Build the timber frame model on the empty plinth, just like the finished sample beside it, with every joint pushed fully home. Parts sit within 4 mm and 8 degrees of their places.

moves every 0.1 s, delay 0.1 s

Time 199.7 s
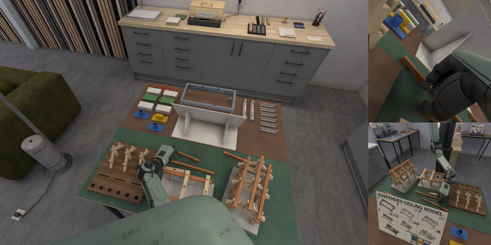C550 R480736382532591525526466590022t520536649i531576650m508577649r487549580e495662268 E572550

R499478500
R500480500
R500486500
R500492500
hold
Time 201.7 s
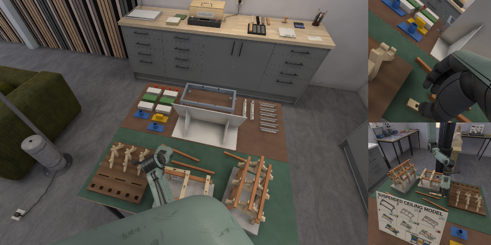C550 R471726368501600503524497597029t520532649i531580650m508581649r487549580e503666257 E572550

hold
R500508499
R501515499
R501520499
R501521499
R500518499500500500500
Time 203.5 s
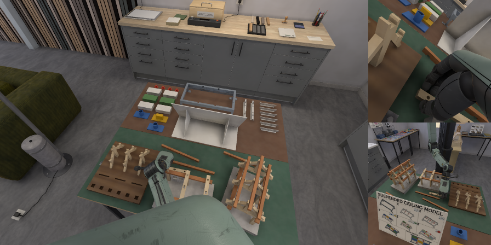C550 R472739368501600503524497597018t519538649i531574650m508574650r487549580e503666259 E572550

R500502500t500501499i500496500m501500500
Rt500504499i499500500m500499500
Rt501508498i499499499m500498499r500500499
Rt501512497i499497498m499496498r500500496
Rt501512497i500496499m500495498
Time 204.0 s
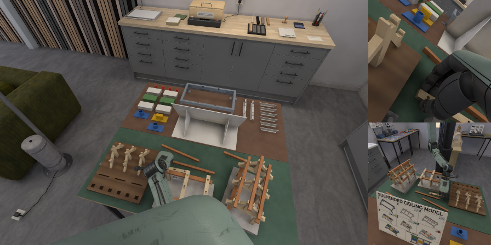C550 R472739368501600503524497597015t519539649i530573650m508573650r487549579e503666259 E572550

R501500500i500495499r500500496
R501494500r500500497
R500485500r500500497
R500472500r500501497
R500460500
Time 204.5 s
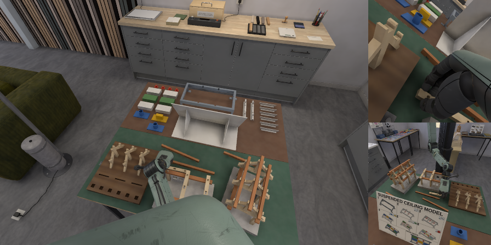C550 R472734367501600503524497597014t519540649i531572650m509573650r487549573e503666257 E572550

R500452499r500501497
R500448498499498500500
R500449493499493500500r500501497
R500454488499488500500
R500469482499484500500
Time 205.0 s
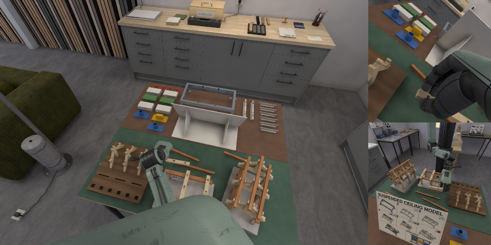C550 R472708365500600503517497598014t519540649i531572650m509573650r487550569e505667254 E572550

R501484479499482500500
R501492479500481500500r500501499
R500495479500481500500
R500496479499482500500
R500496478499481500500
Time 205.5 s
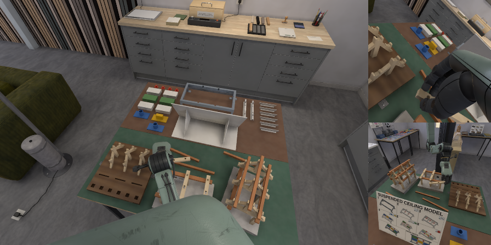C550 R472700354500600503483497598014t519540649i531572650m509573650r487552567e510669245 E572550

R501496479500481500500
R501496479500481500500
R501495479499482500500
R500496479499482500500
R500496479499481500500
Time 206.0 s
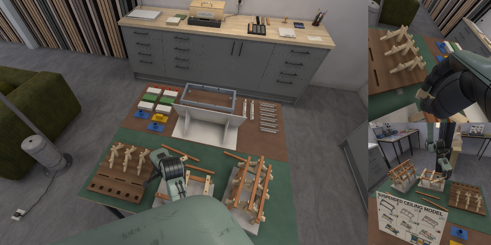C550 R472697341499600503446497584014t519540649i531572650m509573650r487552567e513669238 E572550

R500496478499481501500
R500496479499481501500
R501496479499482500500
R501496479499482500500
R500496479499481500500t502510497
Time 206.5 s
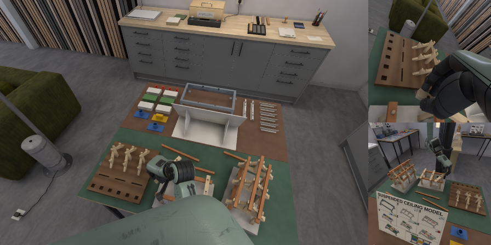C550 R472695330498600502422497562014t519540649i531572650m509573650r487552567e513669234 E572550

R500497479499481500500
R501499479499482500500
R501505482499484500500
R500510486499487500500
R500514492499493500500
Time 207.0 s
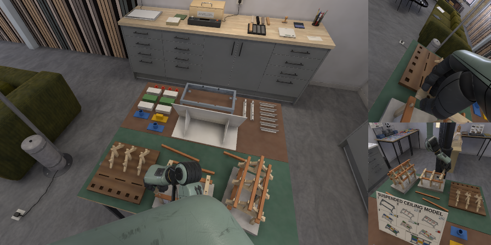C550 R472696319497600502405497532014t520540649i531573650m509573650r487552567e514669233 E572550

R500514497499498499500
R500508499
hold
hold
R503503500501499501500
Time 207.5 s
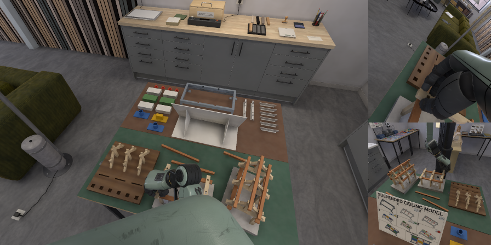C550 R472700317498600501404498529014t520540649i531573650m509573650r487552567e514669232 E572550

R504506500501498501500
R503506500501498501500
R500505500
R499505500
R498505501m499494497
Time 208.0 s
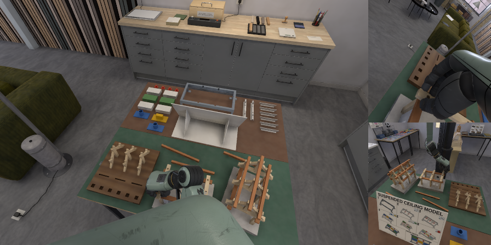C550 R473703317496600502404496526014t520540649i531573650m509573650r487552567e514669231 E572550

R499506501
R500507500
R501506499
R500505500
R500503500
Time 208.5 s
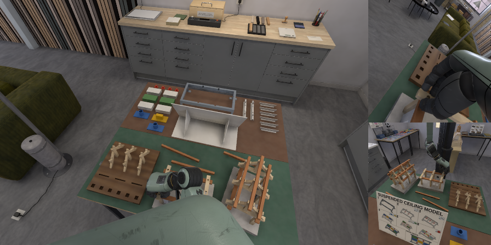C550 R473706318496600502404496526013t520540649i531573650m508573649r487552567e514669230 E572550

hold
Rt500509498m500495498
hold
hold
R500500500
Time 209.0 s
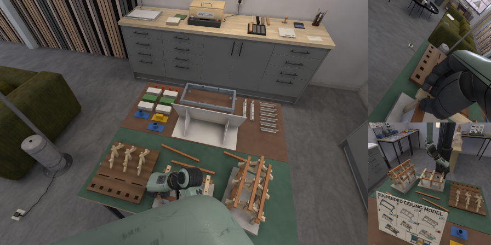C550 R473706318497600502404496526014t520540649i531573650m508573649r487552567e514669231 E572550

R500497500
R500493500
R500491500
R500492500
R500494500
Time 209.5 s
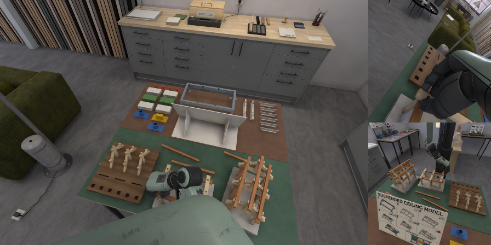C550 R473703318496600502404496526014t520540649i531572650m508573649r487552567e514669231 E572550

R500496500
hold
hold
hold
R501501500499500499500
R501502500498500498500
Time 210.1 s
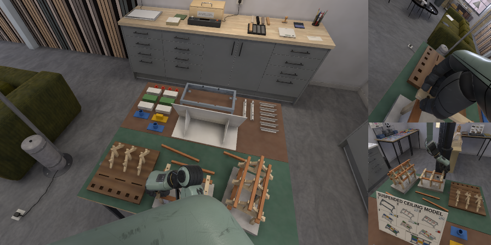C550 R473702318497600501404497526014t520540649i531572650m508573649r487552567e514669232 E572550

R500503500
R499503501499500499500
R498504500
R498504500
R499505500
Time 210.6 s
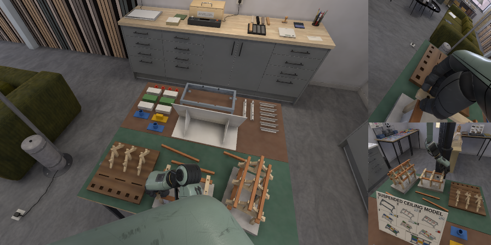C550 R473704318499600500403499526014t520540649i531572650m508573649r487552567e514669232 E572550

R501507500
R501507500
R500505500
hold
hold
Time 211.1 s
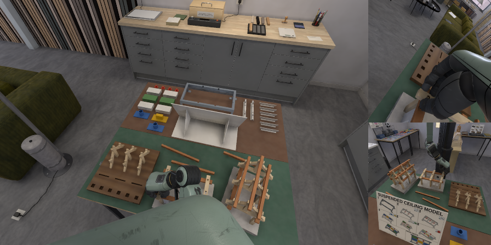C550 R473706318499600500404499526014t520540649i531572650m508573649r487552567e514669232 E572550

Rt500505499i500497499m500498499
Rt501500500i500500501m500499500
Rt500499500i500501500m500501500
hold
Rt500499500i500501499m500501500
Rt500498500i500501500m500501500
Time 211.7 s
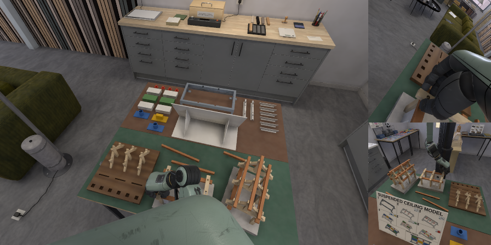C550 R473706318499600500404499526016t520539649i531574650m508574649r487552567e514669232 E572550

Rt500493500i500505500m500505500r500500501
R500503500t500490500i500506500m500507500r500498506
Rt499490500m500505500r500497508
Rt499491501m500501500r500497508
R501498499t499493501r500499506
R501490500t499494501r500500504
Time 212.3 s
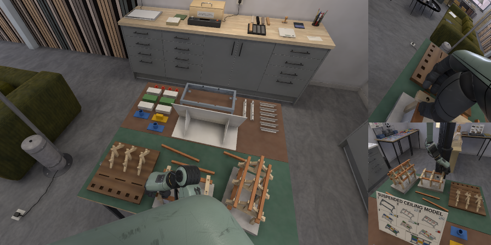C550 R473706318499600499403499526032t519529648i531580650m508580649r487548577e514669232 E572550

R496484508502500500500t500499500
R487485522505500499500t500503500r500500501
R480491534507499498500t500504500
R477499540508499498500
R476504542509500498500t500502500
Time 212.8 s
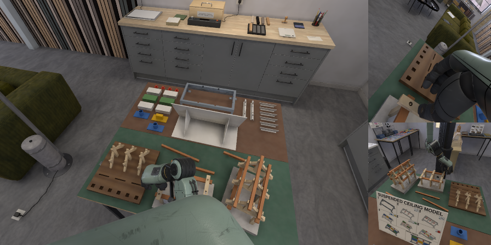C550 R467700329501600508403499525031t519531649i531580650m508580649r487548579e512669243 E572550

R476506542510500498500
R476506542511499499500
R475506542511499499500
R475507542510500498500
R476507542510500498500
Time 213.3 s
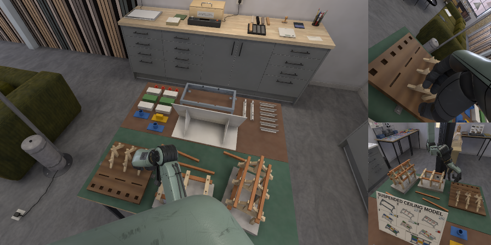C550 R453704353505597525403499524029t519532649i531580650m508580649r487548579e505666259 E572550

R478506539510499499500
R481505533509499499500
R486504524507500499500
R491503516505500500500
R495502509
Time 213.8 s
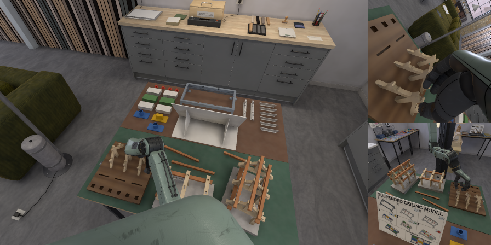C550 R443707372508592538403498524029t519532649i531580650m508580649r487548579e500663268 E572550

R498500503502500500500
hold
hold
hold
R501507500t500503500i500497500m500497500
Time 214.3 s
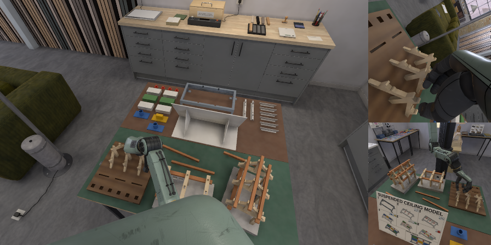C550 R442707373508591540403498524029t519532649i531580650m508580649r487548579e500663269 E572550

R501515500i499499500m500499500
R500521500t501507498i499496499m500497499r500500498
R500522499501499501500t500502500i500498500m500498500r500500501
R500519499t500503500i500498500m500499500r500500501
R500514499500500500500t500507498i500497499m500497499r500501497
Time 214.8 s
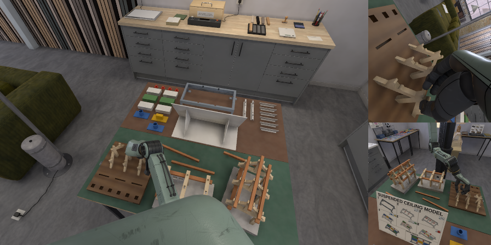C550 R442716373507591540403497523021t520537648i531577650m508577649r487548579e500663268 E572550

R500510500t500499500i500501500m500501500r500501500
R500507500i500501501m500501501r500500501
R500503500
Rt500498501
hold
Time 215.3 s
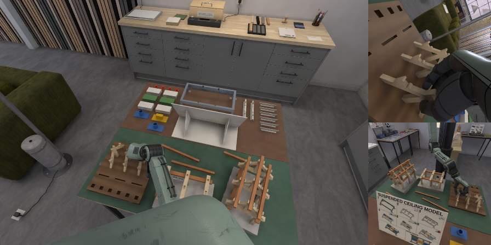C550 R442720373507591540403498523022t520536649i531577650m508577650r487549579e500663268 E572550

hold
Rt500501500i500497500m500498500
Rt500505500i500494500m500495500
Ri500494500m500495500
Rt500505500i500493500m500495500
Rt500504500i500493500m500495500
Rt499500500i500497499m500495500
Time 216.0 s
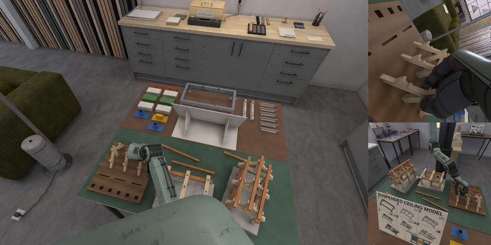C550 R442720373507591540403498523010t520541649i531569651m508571650r487549579e500663268 E572550

Ri500499499m500494500
Rt500506498i499495498m500499499
Rt501513496i499493498m499498498r500500497
Rt502519494i498491497m499495496
R500499500i498491497r500500496
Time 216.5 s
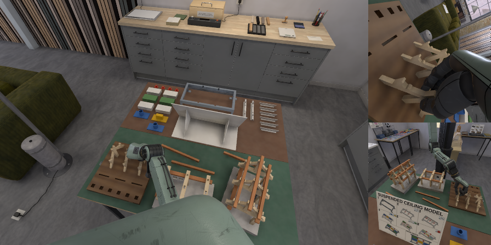C550 R442720373507591540403498523008t519541649i531567650m508568650r487549578e500663268 E572550

R500493500i498490497r500500497
R500486500r500500497
R500478500r500500497
R501470500r500501497
R501460500r500501497
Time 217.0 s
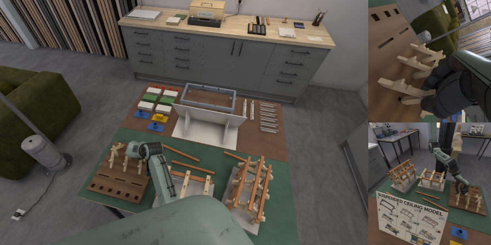C550 R442711373507591540403497523007t519542648i531566651m508568649r487549572e500663268 E572550

R501452499
R507449496t503516495r500501497
R515452491
R527464483
R538477476r500501499
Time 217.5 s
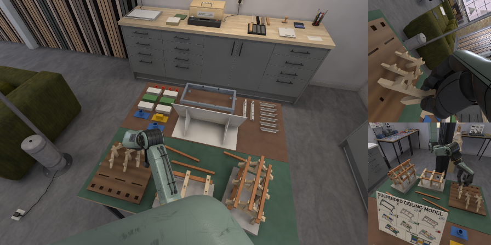C550 R447687370507591541403497523007t519541649i531566651m508568649r487551568e502663267 E572550

R544490472
R545498471
R546501471
R546502471
R545502471
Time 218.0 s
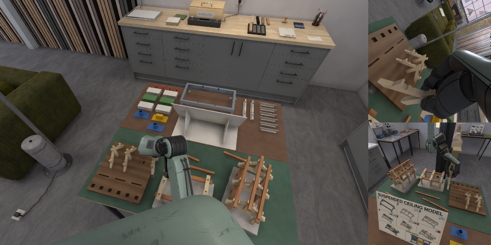C550 R471683355506591541403497523007t519541649i531566651m508568649r487551568e511668251 E572550

R545502471
R546501471
R546501471
R546502471
R546502471
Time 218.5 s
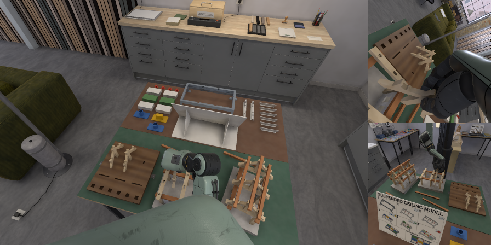C550 R499684337506591541403496523007t519541649i531566651m508568649r487551568e513669236 E572550

R545502471
R544502472t504516495i498490496
R539501475
R533501479
R524501485
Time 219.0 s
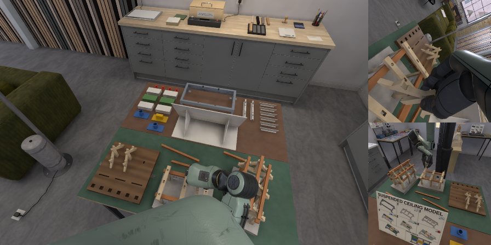C550 R521684323506591541403496523007t519541649i531566650m508568649r487551568e511669230 E572550

R515501491
R507501496
hold
hold
hold
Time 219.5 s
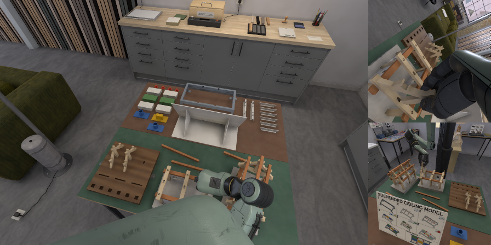C550 R525684320507591540403497523007t519541649i531566650m508568649r487551568e510669230 E572550

R501500499499502500500
R501501498499503501500
R500502498499503502500
R500502498498503503500
R500502498499503502500
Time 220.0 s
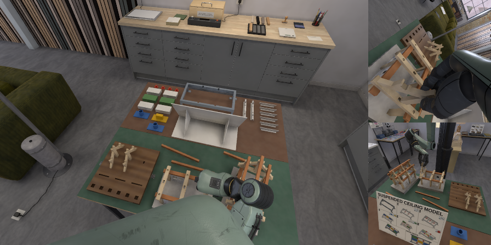C550 R525685320507592538404496527007t519541649i531566650m508568649r487551568e510669230 E572550

R500502500499502501500
R499503501
R499503502
R499504503
R499504503t505516495i497489496m500494498
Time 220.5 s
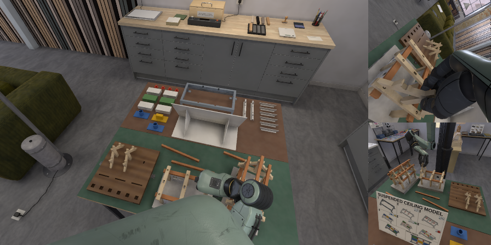C550 R525686320506593537405495529007t519541649i531566650m508568649r487551568e510669229 E572550

R500505501
R500506499
R500506498
R500505499
hold
